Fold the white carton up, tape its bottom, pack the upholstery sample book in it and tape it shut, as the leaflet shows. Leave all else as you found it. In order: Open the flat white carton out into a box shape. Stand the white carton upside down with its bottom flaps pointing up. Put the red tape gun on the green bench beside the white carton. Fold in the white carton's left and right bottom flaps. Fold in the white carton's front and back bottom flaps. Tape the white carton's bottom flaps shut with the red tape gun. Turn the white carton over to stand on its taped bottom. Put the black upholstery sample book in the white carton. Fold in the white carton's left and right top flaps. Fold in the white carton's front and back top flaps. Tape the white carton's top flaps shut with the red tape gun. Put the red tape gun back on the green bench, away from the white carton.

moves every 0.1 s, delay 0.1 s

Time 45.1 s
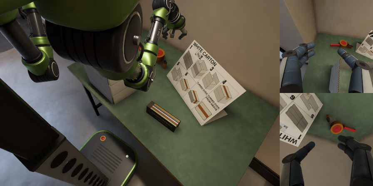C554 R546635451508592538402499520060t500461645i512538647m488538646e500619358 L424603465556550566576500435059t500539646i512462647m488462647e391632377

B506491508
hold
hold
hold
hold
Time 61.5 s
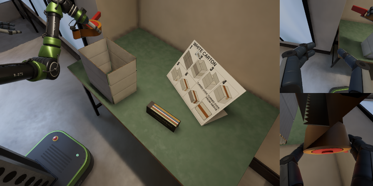C554 R424642472529583548422492562099t500442646i512559647m488559647e385636379 L313635464555550567578500437059t500539646i512462647m488462647e283665374

R485562488499507495500
R485562488500505495500
R486562486501503496500
R487562487501502496500
R490562489501502496500
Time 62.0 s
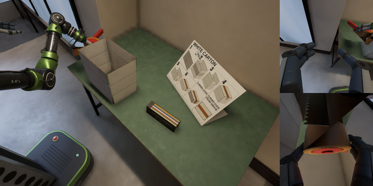C554 R417670468539581544427498568099t500442646i512559647m488559647e380645369 L313635464555550567578500437059t500539646i512462647m488462647e283665374

R493561493501501497500
R498558498
R502555500
R503546501
R502535500
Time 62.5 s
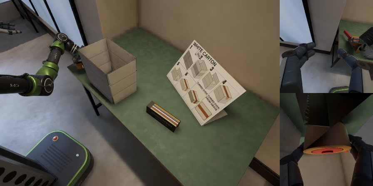C554 R416697466543579544428500569099t500442646i512559647m488559647e379646368 L313635464555550567578500437059t500539646i512462647m488462647e283665374

R501519499
hold
R500500498
hold
hold
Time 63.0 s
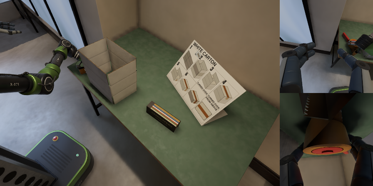C554 R416704467543579545428499569099t500442646i512559647m488559647e379646368 L313635463555550567578500437059t500539646i512462647m488462647e283665374

R500500499t500513501i500488501m500488501
Rt500501500i500500501m500500501
Rt500499500i500502500m500502500
Rt500498500i500502500
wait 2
Rt500490500i500508500m500508500
Rt500486500i500512500m500512500
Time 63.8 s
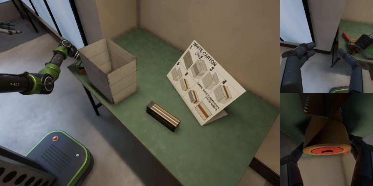C554 R416704467542579545428500569108t500437645i512563647m488563647e379646369 L313635464555550567578500437059t500539646i512462647m488462647e283665374

Rt500489501m500511500
Rt500493500
Rt500498500
hold
R500489498
R498470496
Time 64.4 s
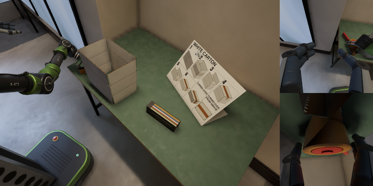C554 R416704467542579544428500569126t500425646i512574647m488574647e379646368 L313635464555550567578500437059t500539646i512462647m488462647e283665374

R497452495
R496443493
R496452494
R498471496
hold
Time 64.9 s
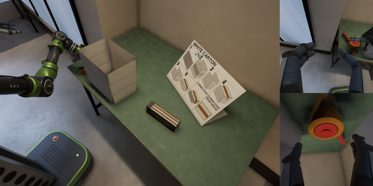C554 R414685465542579545428500569126t500425646i512574647m488574647e378648366 L313635463555550567578500437059t500539646i512462647m488462647e283665374

hold
hold
R500499499
R502493502507505503500
R505484507519512508500
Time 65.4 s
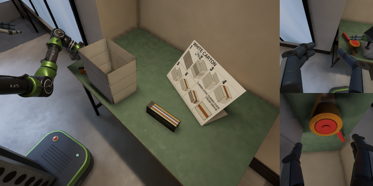C554 R414684465542578545429498570126t500425646i512574647m488574647e378648366 L313635464555550567578500437059t500539646i512462647m488462647e283665374

R509475511529519514500
R511470511534523517500
R512467508534525519500
R513466505534525520500
R513464502533526521500
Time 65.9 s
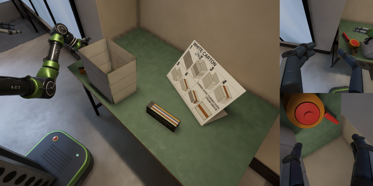C554 R419671470544563565461449576126t500425646i512574647m488574647e382649364 L313635464555550567578500437059t500539646i512462647m488462647e283665374

R513463498532526522500
R513462495531527523500
R513463491529527524500
R512464487528527525500
R511465483526527527500
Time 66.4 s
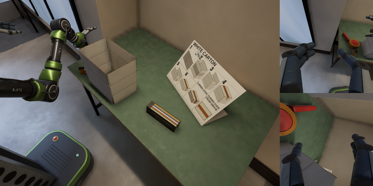C554 R425655468553548570513414549126t500425646i512574647m488574647e386651361 L313635464555550567578500437059t500539646i512462647m488462647e283665374

R508466480525527529500
R506466477524526530500
R502468474522525532500
R499469471521525534500
R494469469519523536500
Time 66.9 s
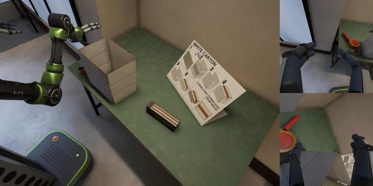C554 R427642460558549566559420508126t500425646i512574647m488574647e389652358 L313635463555550567578500437059t500539646i512462647m488462647e283665374

R488469466517522537500
R482470462514520539500
R476471458512518540500
R471472455509515540500
R467473454506512538500
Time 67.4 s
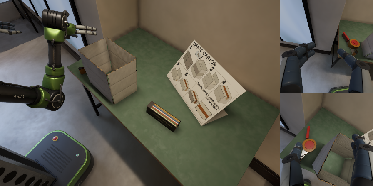C554 R418628442542567562591473467126t500425646i512574647m488574647e393654352 L313635463555550567578500437059t500539646i512462647m488462647e283665374

R471479462504507531500
R482488477502504518500
R493496490
hold
hold
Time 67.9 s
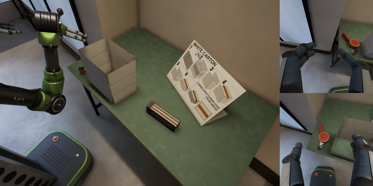C554 R410623433527574562592500460126t500425646i512574647m488574647e394655350 L313635463555550567578500437059t500539646i512462647m488462647e283665374

hold
R500497499 L500497498
R500490499e501490501 L500490498e500491500
R500481499e501481501 L500481499e500482501
R500474499e501474501 L500474499e500475501
R500472498e501473502 L500472499e500474502
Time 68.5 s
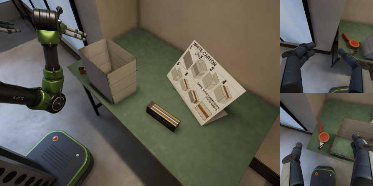C554 R410619433527574562592500460126t500425646i512574647m488574647e395650351 L313631464555550567578500437059t500539646i512462647m488462647e283660375

R500474498e501474501 L500474498e500475501
R500481499e500479498 L500480499e500478498
R500490499
hold
hold
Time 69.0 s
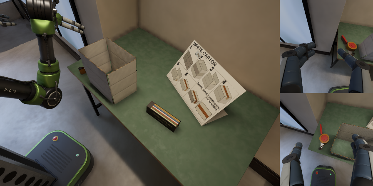C554 R410610433527574561592500460126t500425646i512574647m488574647e394643350 L313623463555550567578500437059t500539646i512462647m488462647e283652374

hold
hold
B500499497
B502497487
L500499498 B504494471
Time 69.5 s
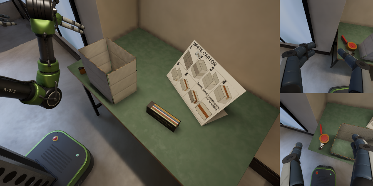C554 R411610432528574561591499460126t500425646i512574647m488574647e395643349 L314623464555550567577500436059t500539646i512462647m488462647e284652375

B505490454
B507487442
B508485434
B508484431
B507485434
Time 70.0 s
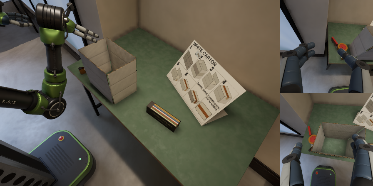C554 R434610415537574556583500445126t500425646i512574647m488574647e404643336 L344623462565550557565500424060t500539646i512462647m488462647e299652380

B507487442
B505490454
B503494469
B501497486
hold
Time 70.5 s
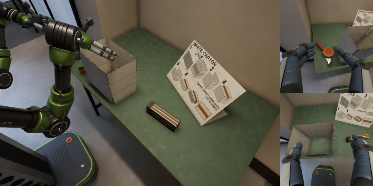C554 R457610389547574548571500430126t500425646i512574647m488574647e412643319 L378623454575550543549500413060t500539646i512462647m488462647e317652382

hold
hold
hold
hold
hold
